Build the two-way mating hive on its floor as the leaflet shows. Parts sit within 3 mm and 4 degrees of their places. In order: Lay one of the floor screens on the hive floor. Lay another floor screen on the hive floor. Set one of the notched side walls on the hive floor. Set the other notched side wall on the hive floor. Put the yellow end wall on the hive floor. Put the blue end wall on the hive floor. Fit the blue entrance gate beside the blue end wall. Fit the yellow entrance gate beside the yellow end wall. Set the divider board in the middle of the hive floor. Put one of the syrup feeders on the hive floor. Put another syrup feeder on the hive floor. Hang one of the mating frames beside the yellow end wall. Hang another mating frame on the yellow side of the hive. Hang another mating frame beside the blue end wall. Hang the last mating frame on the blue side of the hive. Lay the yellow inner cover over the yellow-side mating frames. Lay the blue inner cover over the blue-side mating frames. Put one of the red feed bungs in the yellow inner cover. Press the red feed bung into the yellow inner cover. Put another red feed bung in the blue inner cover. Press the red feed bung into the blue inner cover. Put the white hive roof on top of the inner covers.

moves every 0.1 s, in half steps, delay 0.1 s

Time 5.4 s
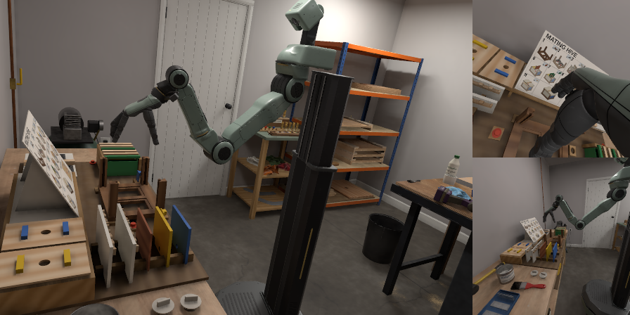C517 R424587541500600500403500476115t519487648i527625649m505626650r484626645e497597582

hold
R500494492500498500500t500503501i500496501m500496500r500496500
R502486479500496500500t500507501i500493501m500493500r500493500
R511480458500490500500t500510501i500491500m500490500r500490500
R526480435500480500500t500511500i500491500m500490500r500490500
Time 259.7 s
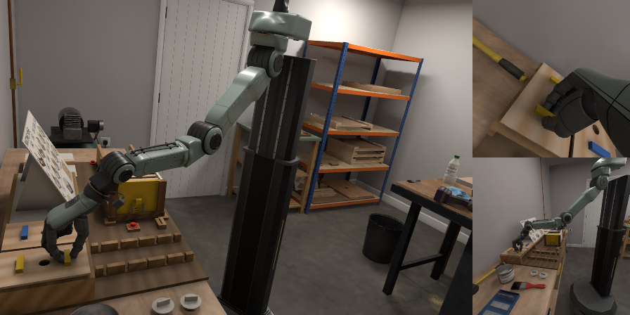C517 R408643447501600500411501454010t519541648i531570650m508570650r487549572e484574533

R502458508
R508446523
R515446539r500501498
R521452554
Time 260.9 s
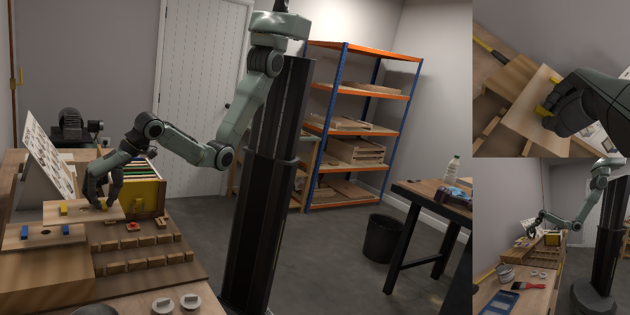C517 R420619484500600499411500454009t519541648i531570650m508570650r487551567e498597560

R525480599
R523482601
R522484602
R522484602
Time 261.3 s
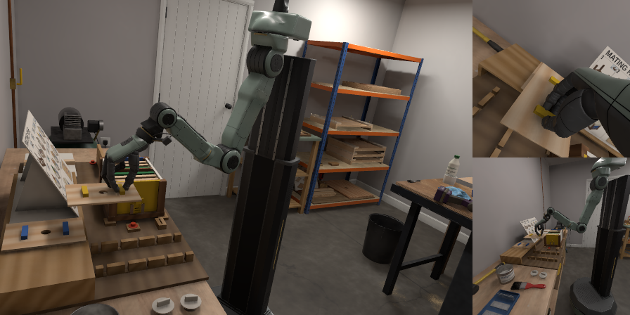C517 R425615506500600499411499454009t519541648i531570650m508570650r487551567e505602572

R519486601
R517488601
R518490603
R516492604
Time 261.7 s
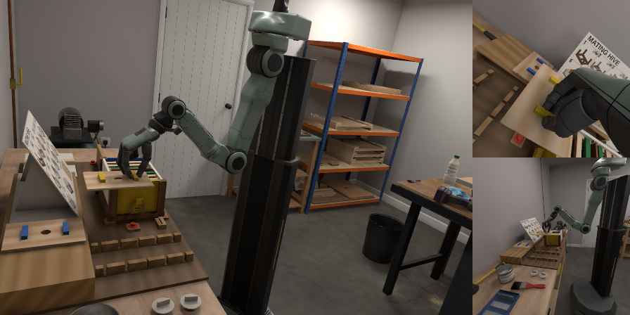C517 R429611528500600499411500454009t519541648i531570650m508570650r487551567e513606583

R514496604
R510502605
R509508603
R507516585
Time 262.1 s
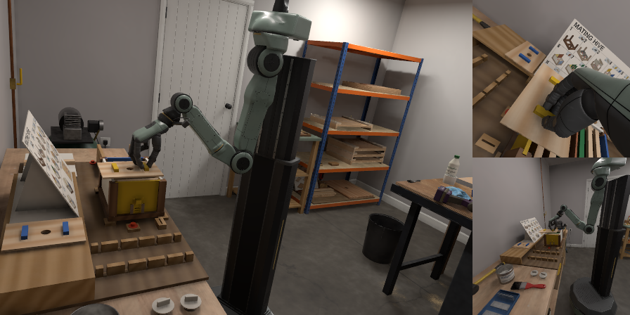C517 R432611551500600499411500454009t519541648i531570650m508570650r487551567e520607590

R505524565
R503530541
R501532518
R501522504
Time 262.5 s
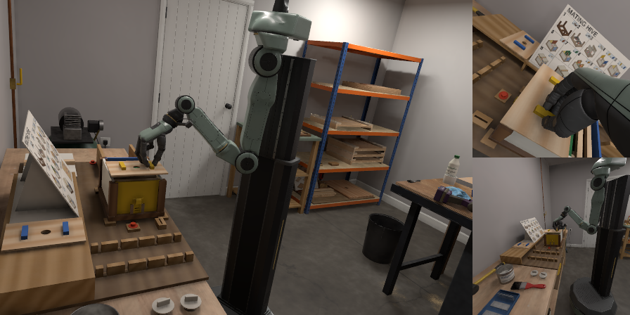C517 R433615566501600499411500454009t519541648i531570650m508570650r487551567e527608593

hold
hold
R496504499501500502500
R494510500499502502500
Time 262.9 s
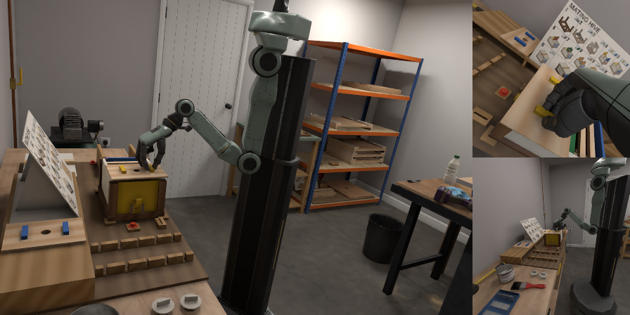C517 R433618566501600500411501454009t519541648i531570650m508570650r487551567e529608593

R496512499
R499512498
R502510499
R500508500501500502500
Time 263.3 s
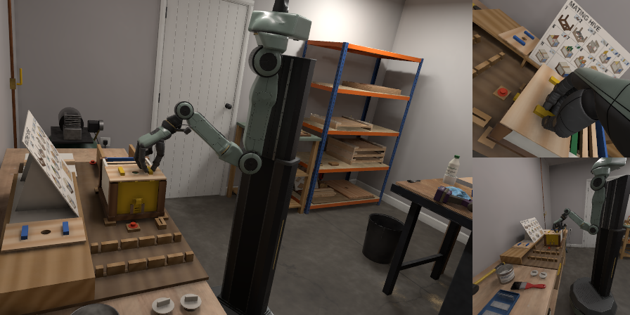C517 R432621566500600499411500455009t519541648i531570650m508570650r487551567e531608593

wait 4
Rt501510497i499495498m500495498
R500498500t501500500i500500501m500499500
Rt500499500i500501500m500501500
R500498500
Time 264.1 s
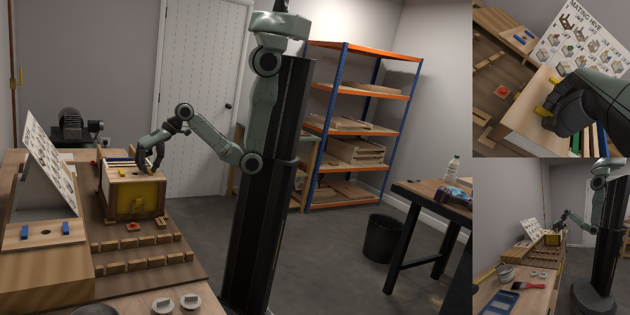C517 R432622566499600500411499455012t520540649i531571650m508571650r487551567e532608594

Rt500500499i500501499m500501499
R500498500i500501500m500501500
Rt500496500i500505500m500505500r500500501
Rt500494500i500506500m500506500r500498506
hold
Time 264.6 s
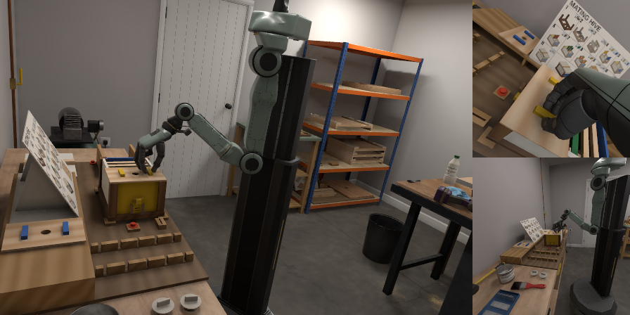C517 R432621566499600500411499455016t519538648i531573650m508573650r487551567e531608594

Rt500498500r500499506
R500496500r500499507
R500482500
R500470500t500499500i500502500m500502500
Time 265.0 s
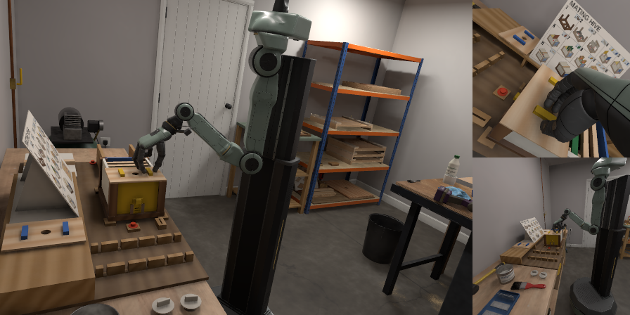C517 R432621566499600500411499455025t519533648i531578650m508578650r487549576e531608594

R496468493r500500502
R493474481r500500501
R483484459
R472492437
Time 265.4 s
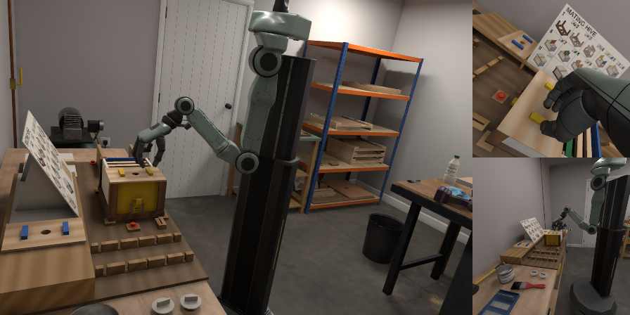C517 R432615564499600500411499455028t519533648i531580650m508580650r487548580e526608593

R463500419
R459506412
R459508410
R459510410
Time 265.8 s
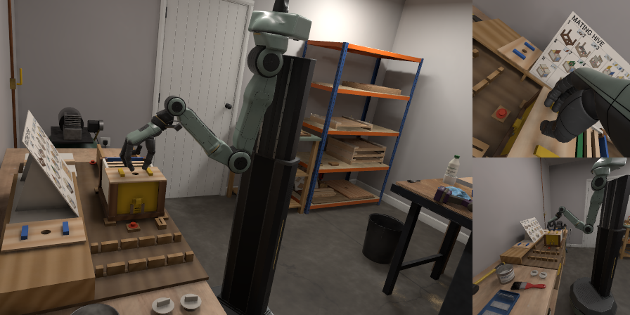C517 R424614548499600500411500455028t519533648i531580650m508580650r487548580e516607589

R456514408
R456516408
R457518410498498501500
R457520412
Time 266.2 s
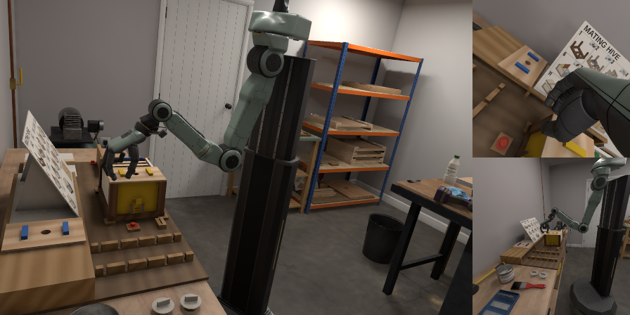C517 R415617527500600500411500455028t519533648i531580650m508580650r487548580e505604580

R457522412498500501500
R455524413
R455528413
R456530415
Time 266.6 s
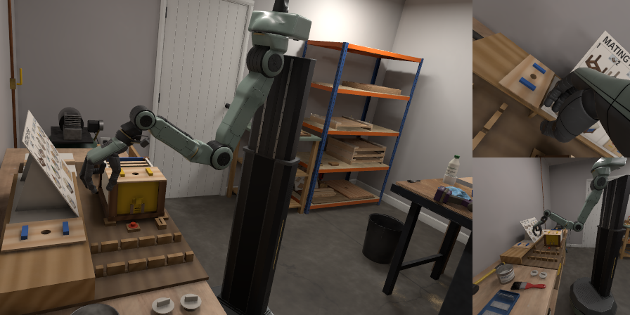C517 R406622508501600500411501454028t519533648i531580650m508580650r487548580e495599570

R455532417
R456534421
R462536436
R473534454
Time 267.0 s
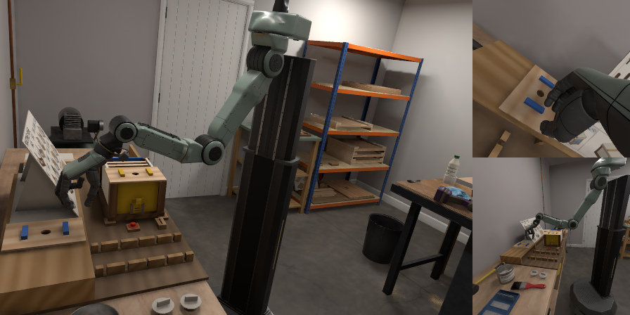C517 R396629489501600500411501454028t519533648i531580650m508580650r487548580e486591559

R485530475
R494526491
R498516501500500500500
hold
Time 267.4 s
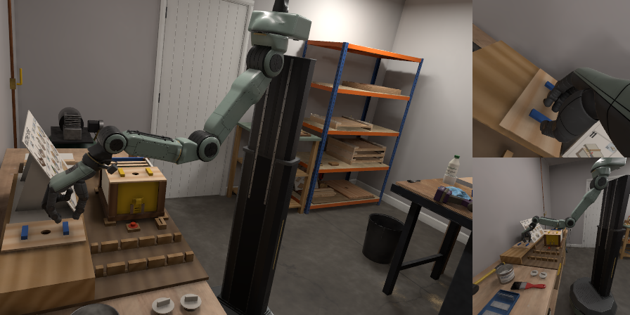C517 R392636482500600500411500454028t519533648i531580650m508580650r487548580e483587555

hold
hold
hold
hold
R496516501
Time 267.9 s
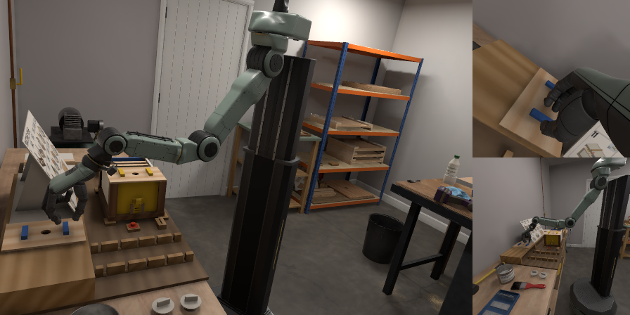C517 R392636482500600500411500454028t519533648i531580650m508580650r487548580e483587555

R494532502
R496536501
R498530501
R500516500
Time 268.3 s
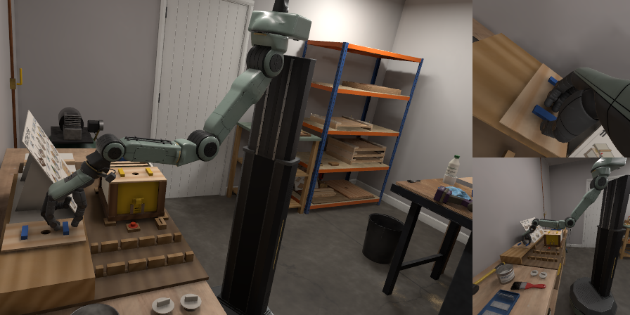C517 R391643482501600500411501454028t519533648i531580650m508580650r487548580e482587555

hold
R500506500501500502500
Rt500501500i500499500m500499500
R500506500500500500500t500504500i500496500m500495500
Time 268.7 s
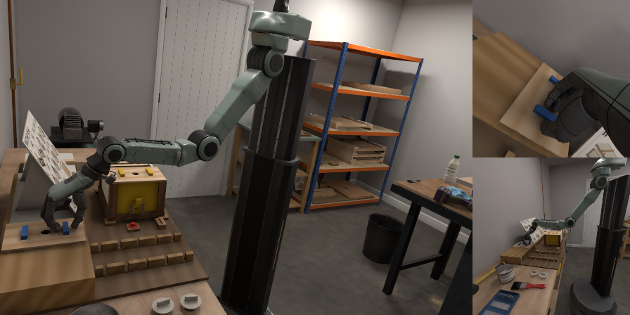C517 R391643482500600500411500454029t519532648i531580650m508580650r487548580e482587555

hold
Rt500504500i500496500m500495500
R500506500t500505500i500496500m500495500
Ri500496500m500495500
